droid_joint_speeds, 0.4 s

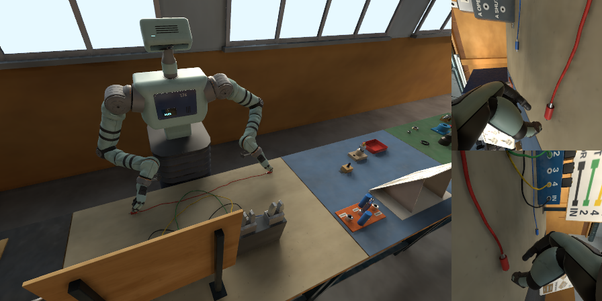R joints -7 29 -38 125 2 -115 65, 296 -283 46, -3 -65 -76, 100 -5 0, 15, tips 13 20 105, 13 58 105, 6 37 62. L joints -17 59 -26 124 9 -88 67, 285 445 45, -1 67 -75, -100 -2 0, 14, tips 13 -20 104, 13 -58 105, 5 -37 63. Torso joints 344. Base. Camera 957 -119 863, -71 30 -64, 37 93 3

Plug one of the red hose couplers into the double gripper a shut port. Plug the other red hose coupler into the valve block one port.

[0.01, 0.01, -0.01, -0.04, 0.00, 0.01, 0.04, 0.81, 0.000, 0.000, 0.000, 0.000, 0.000, 0.000, 0.000, 0.000, 0.000, 0.02, -0.02, -0.03, -0.04, -0.03, 0.02, 0.00, 0.82, 0.000, 0.000, 0.000, 0.000, 0.000, 0.000, 0.000, 0.000, 0.000, -0.001, 0.000, 0.000, 0.000]
